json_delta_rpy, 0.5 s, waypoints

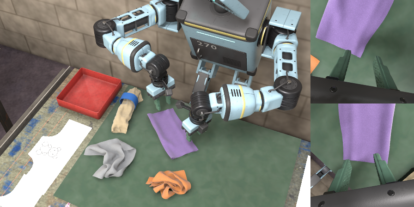R 458 -109 937, 4 11 -99, 90 -44 -2, 43. L 551 68 935, -6 -10 -99, -90 43 1, 43. Base. Camera 1405 362 2158, -58 -31 -75, -44 90 -3

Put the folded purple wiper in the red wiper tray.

{"right": {"position": {"x": 43.6, "y": -7.7, "z": -2.8}, "rotation": {"roll": 1.1, "pitch": -0.7, "yaw": 20.1}, "grip": 0.42}, "left": {"position": {"x": -29.1, "y": -5.0, "z": -2.1}, "rotation": {"roll": -0.4, "pitch": 0.1, "yaw": 20.0}, "grip": 0.43}, "base": {"forward": 0.0, "left": -0.1, "turn_left": 0.0}}
